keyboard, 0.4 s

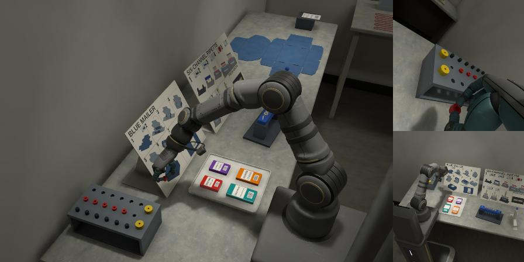R -91 858 812, -2 100 0, -83 -1 -56, 3, tips 15 27 90, 15 49 91, 6 37 53. Base. Camera 991, 1 63 78, 100 -2 0

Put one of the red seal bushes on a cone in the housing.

> d57 r2 w74 i1 e13 x3
